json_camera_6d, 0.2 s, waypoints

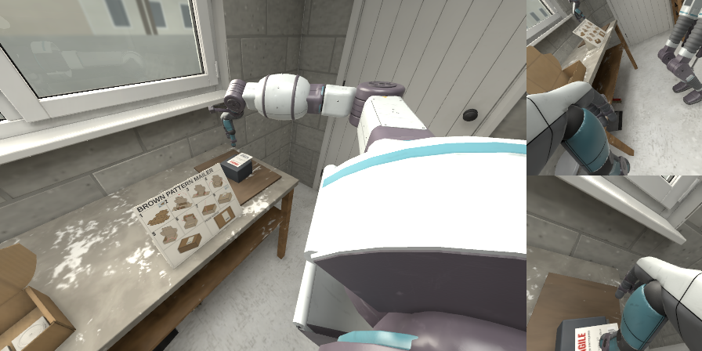R -156 -174 877, 0 79 61, -37 -57 73, 46, tips 20 13 152, 21 103 153, 8 55 93. L -523 691 -87, 0 79 61, -23 60 -77, 70, tips 21 -13 153, 30 -104 155, 6 -104 155. Base. Head -68 38. Camera 1368, 0 -79 -61
{"right": {"position": [-0.156, -0.174, 0.877], "rotation": [-0.927, 0.233, -0.293, -0.374, -0.568, 0.733], "gripper": 0.046, "thumb": [0.020, 0.013, 0.152], "index": [0.021, 0.103, 0.153], "middle": [0.008, 0.055, 0.093]}, "left": {"position": [-0.523, 0.691, -0.087], "rotation": [0.972, 0.142, -0.186, -0.234, 0.596, -0.768], "gripper": 0.070, "thumb": [0.021, -0.013, 0.153], "index": [0.030, -0.104, 0.155], "middle": [0.006, -0.104, 0.155]}, "base": [0.000, 0.000, 0.000], "head": [-1.187, 0.663]}

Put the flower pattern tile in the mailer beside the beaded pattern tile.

{"right": {"position": [-0.155, -0.174, 0.878], "rotation": [-0.927, 0.232, -0.294, -0.374, -0.568, 0.733], "gripper": 0.046, "thumb": [0.020, 0.013, 0.152], "index": [0.021, 0.103, 0.153], "middle": [0.008, 0.055, 0.093]}, "left": {"position": [-0.522, 0.690, -0.087], "rotation": [0.972, 0.142, -0.186, -0.234, 0.595, -0.769], "gripper": 0.070, "thumb": [0.021, -0.013, 0.153], "index": [0.030, -0.104, 0.155], "middle": [0.006, -0.104, 0.155]}, "base": [-0.002, -0.006, 0.000], "head": [-1.185, 0.663]}
